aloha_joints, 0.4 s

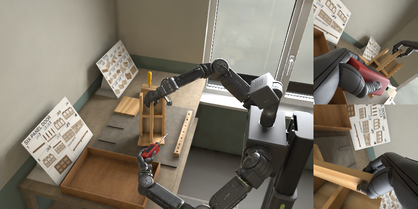R joints 126 19 -121 79 85 -63 32, 647 -123 1109, 12 -43 -89, 94 34 -3, 11, tips 13 27 104, 19 51 105, 4 51 105, -11 50 102, -21 50 91. L joints 44 43 -40 79 142 -51 7, 575 136 1011, -30 -95 1, -95 30 -1, 34, tips 22 -16 104, 15 -64 105, 2 -60 105, -10 -56 102, -23 -59 92. Torso joints 682. Base. Camera 237 1231 2134, 22 -78 -58, -96 -28 2
[0.760, 0.754, -0.703, 1.381, 2.479, -0.891, 0.119, 0.42, 0.022, -0.016, 0.104, 0.015, -0.064, 0.105, 0.002, -0.060, 0.105, -0.010, -0.056, 0.102, -0.023, -0.059, 0.092, 2.195, 0.340, -2.120, 1.383, 1.492, -1.100, 0.552, 0.14, 0.013, 0.027, 0.104, 0.019, 0.051, 0.105, 0.004, 0.051, 0.105, -0.011, 0.050, 0.102, -0.021, 0.050, 0.091, 0.682, 0.000, 0.000, 0.000]

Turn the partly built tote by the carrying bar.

[0.763, 0.755, -0.704, 1.382, 2.479, -0.889, 0.122, 0.23, 0.020, -0.059, 0.084, 0.017, -0.039, 0.098, 0.003, -0.045, 0.099, -0.008, -0.049, 0.100, -0.023, -0.059, 0.092, 2.180, 0.109, -2.177, 1.362, 1.405, -1.207, 0.670, 0.00, 0.014, 0.069, 0.077, 0.016, 0.025, 0.091, 0.004, 0.039, 0.099, -0.010, 0.043, 0.100, -0.021, 0.049, 0.091, 0.682, 0.000, 0.000, 0.000]
